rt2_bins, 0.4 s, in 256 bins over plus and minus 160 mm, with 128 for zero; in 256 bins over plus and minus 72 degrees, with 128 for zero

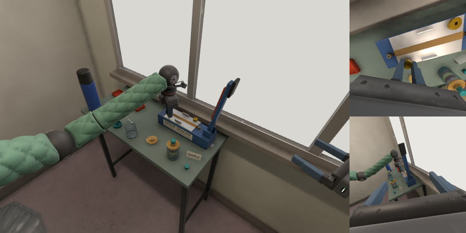R 655 -392 991, 59 80 -7, 80 -59 -5, 110. L 871 122 806, 0 0 -100, -73 -69 1, 20. Camera 198 -157 1408, 71 26 -65, 36 -93 1

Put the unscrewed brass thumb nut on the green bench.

0 128 128 128 128 128 128 0 137 150 149 128 127 80 255
